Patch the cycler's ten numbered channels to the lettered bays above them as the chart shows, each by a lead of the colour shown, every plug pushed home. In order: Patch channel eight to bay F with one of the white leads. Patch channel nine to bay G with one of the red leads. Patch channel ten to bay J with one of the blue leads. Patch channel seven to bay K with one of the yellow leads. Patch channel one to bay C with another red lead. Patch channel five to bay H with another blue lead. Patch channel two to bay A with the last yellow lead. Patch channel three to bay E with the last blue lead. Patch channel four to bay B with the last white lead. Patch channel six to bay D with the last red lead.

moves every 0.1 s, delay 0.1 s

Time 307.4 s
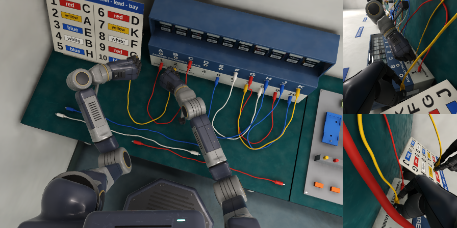C574 R501775373523556580405496530001t515535625i516558627m507545563r490543556l478542551e543752255 L466751374526556579405503530002t515465624i516442626m506455564r490457557l479459552e449755282

R502499502499500500500t501516494i503484494
R502499503t500518493i503482493
R503499503t501521492i504480492
Rt501523491i504478491
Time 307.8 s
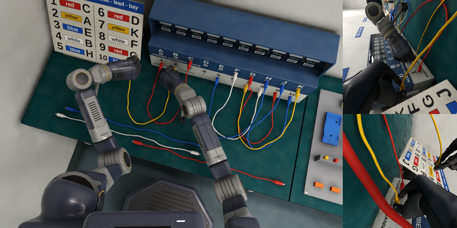C574 R501775374522557579405496530001t516536625i516558626m507545563r490543556l478542551e544752257 L466751374526556579405503530002t515465624i516442626m506455564r490457557l479459552e449755282

R503498502t501524490i504475489
Rt501525490i502474489
hold
hold
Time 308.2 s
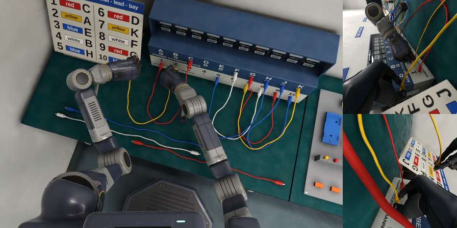C574 R501775374522557579405497530000t516536624i516558627m507545563r490543556l478542551e544752257 L466751374526556579405503530002t515465624i516442626m506455564r490457557l479459552e449755282

hold
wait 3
R503499502t501528488i505471486
R504499502t502530486i506468484
R504498503t502531486
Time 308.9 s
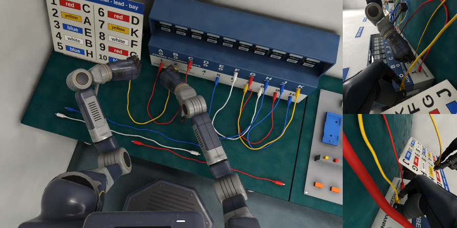C574 R501775374522557579405496530000t516536624i516558627m507545563r490543556l478542551e544751257 L466751374526556579405503530002t515465624i516442626m506455564r490457557l479459552e449755282

R504498503
R505498503
R505498504
hold
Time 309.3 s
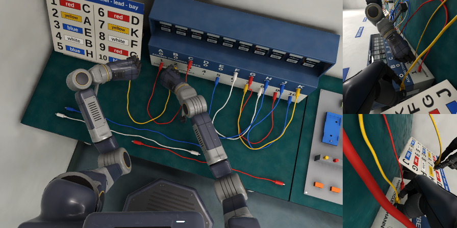C574 R501775374522557579404496529000t515536624i516557627m507545563r490543556l478542551e544751257 L465751374526556579405503530002t515465624i516442626m506455564r490457557l479459552e449755282

Lt500491498m500500501
hold
hold
hold
